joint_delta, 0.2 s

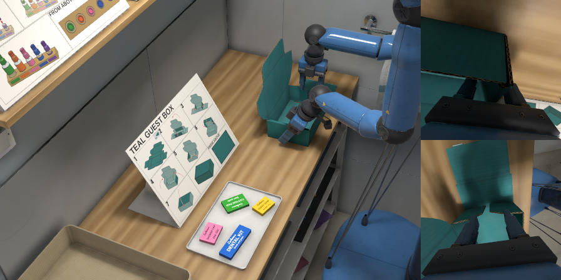R joints -8 -1 96 0 -95 -83, 428 -167 82, 1 0 -100, -100 -2 -1, 56. L joints -33 -7 88 -18 -57 40, 439 56 29, 49 0 -87, -1 100 0, 55. Torso joints 830. Base. Camera -48 1460 1309, 37 -66 -66, -89 -45 -6

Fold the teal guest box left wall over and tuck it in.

R502499483503518498501 L502503497500498497499 T499 B500500500
